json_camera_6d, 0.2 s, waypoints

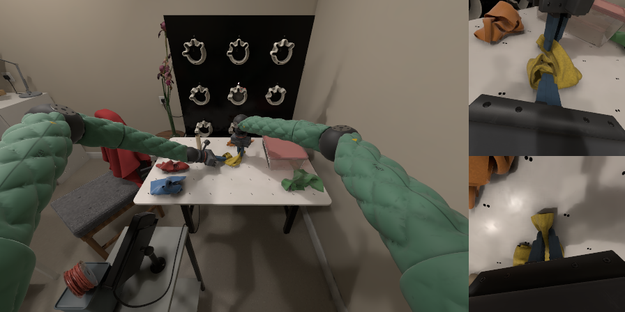R 38 -13 1039, 0 80 60, 91 25 -34, 9. L -61 19 1003, 82 11 56, 42 54 -73, 0. Base. Head 2 36. Camera 638, 0 -80 -60
{"right": {"position": [0.038, -0.013, 1.039], "rotation": [0.422, -0.540, 0.728, 0.907, 0.251, -0.339], "gripper": 0.009}, "left": {"position": [-0.061, 0.019, 1.003], "rotation": [0.382, -0.834, -0.398, 0.422, 0.541, -0.728], "gripper": 0.000}, "base": [0.000, 0.000, 0.000], "head": [0.035, 0.630]}

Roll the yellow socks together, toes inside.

{"right": {"position": [0.033, -0.029, 1.023], "rotation": [0.386, -0.552, 0.739, 0.923, 0.230, -0.310], "gripper": 0.008}, "left": {"position": [-0.061, 0.019, 1.003], "rotation": [0.383, -0.834, -0.398, 0.422, 0.541, -0.727], "gripper": 0.001}, "base": [0.000, 0.000, 0.000], "head": [0.034, 0.628]}
